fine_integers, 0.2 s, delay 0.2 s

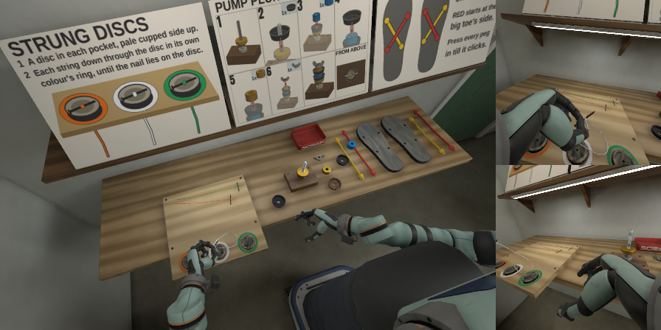R 319 160 63, -5 76 -65, 100 7 0, 39, tips 13 4 105, 12 75 105, 5 37 62. L 339 439 105, 38 -67 -64, -87 -50 0, 0, tips 15 -33 90, 16 -42 91, 5 -37 56. Base. Camera 142 363 802, 53 -12 -84, -30 -95 -4
31910,16014,6283,-16394,-17522,-7600,3883,1272,417,10474,1240,7455,10534,542,3666,6250,33853,43857,10489,21739,-12567,10189,0,1461,-3304,9032,1612,-4239,9140,531,-3733,5605,0,0,0

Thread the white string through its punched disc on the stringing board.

31908,16020,6277,-16396,-17525,-7590,3898,1267,432,10477,1315,7460,10529,544,3614,6240,33844,43870,4831,21787,-12571,10148,12,1492,-3585,8933,1671,-3841,8933,528,-3729,5498,0,-7,2
